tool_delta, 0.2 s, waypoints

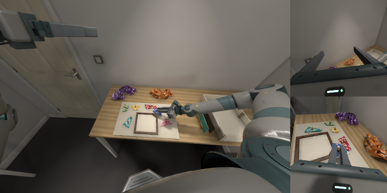R 114 678 484, -70 57 43, 52 0 85, 13. L -218 79 372, 48 24 85, 87 -2 -49, 128. Camera 1637, 0 73 69, 100 0 0

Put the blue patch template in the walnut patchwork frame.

R508480516481498513490 L500500500500500500500
